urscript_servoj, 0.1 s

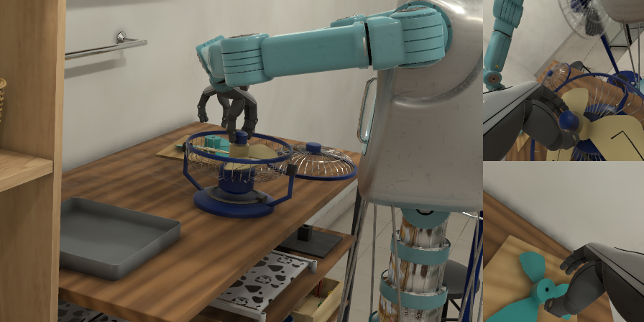R joints 75 43 -90 49 -118 39 -137, 644 -447 99, 0 0 -100, 94 -35 0, 60, tips 15 9 124, 21 84 126, 4 84 125. L joints 82 11 -91 75 106 -58 -52, 448 -61 172, 0 1 -100, 28 96 1, 40, tips 15 -19 124, 21 -74 126, 4 -74 125. Torso joints 340. Base. Camera -67 1688 642, 27 -92 -28, -95 -30 9
servoj([1.3037, 0.7559, -1.5637, 0.8634, -2.0666, 0.6724, -2.3944]) # right
rq_move(96) # right
set_thumb([0.015, 0.009, 0.124]) # right
set_index([0.021, 0.084, 0.126]) # right
set_middle([0.004, 0.084, 0.125]) # right
servoj([1.4281, 0.1943, -1.5826, 1.3054, 1.8497, -1.0080, -0.9051]) # left
rq_move(149) # left
set_thumb([0.015, -0.019, 0.124]) # left
set_index([0.021, -0.074, 0.126]) # left
set_middle([0.004, -0.074, 0.125]) # left
set_torso([0.340])
set_base([0.000, 0.000, 0.0000])

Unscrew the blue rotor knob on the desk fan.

servoj([1.3029, 0.7551, -1.5632, 0.8615, -2.0646, 0.6712, -2.3965]) # right
rq_move(95) # right
set_index([0.021, 0.085, 0.126]) # right
servoj([1.4119, 0.0049, -1.5157, 0.9572, 1.9679, -1.3654, -1.4650]) # left
rq_move(150) # left
set_index([0.021, -0.075, 0.126]) # left
